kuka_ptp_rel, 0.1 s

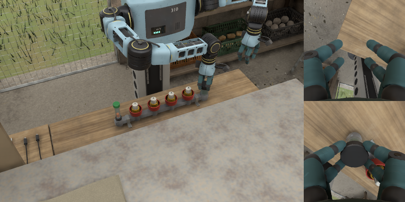R joints 89 0 -96 95 -91 84 -43, 350 97 892, 0 0 -100, 74 -67 0, 26, tips 20 -21 129, 19 22 130, -19 24 131, -19 -23 131. L joints 113 98 -107 138 -88 96 -23, 313 334 951, 0 0 -100, 44 -90 0, 39, tips 19 28 131, 19 -27 131, -19 -27 131, -19 27 131. Torso joints 665. Base. Camera 1196 -472 1783, -67 24 -70, 37 93 -3

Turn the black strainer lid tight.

R: PTP_REL {A1 -0.07, A2 -0.18, A3 0.04, A4 -0.27, A5 0.01, A6 0.18, A7 11.99}
R: GRIP(10.9)
R: SET_thumb({thumb_x -0.2, thumb_y 2.1, thumb_z -1.5})
R: SET_index({index_x 0.0, index_y -3.5, index_z -2.5})
R: SET_middle({middle_x 0.0, middle_y -3.5, middle_z -3.0})
R: SET_ring({ring_x 0.0, ring_y 3.6, ring_z -2.8})
L: GRIP(38.4)
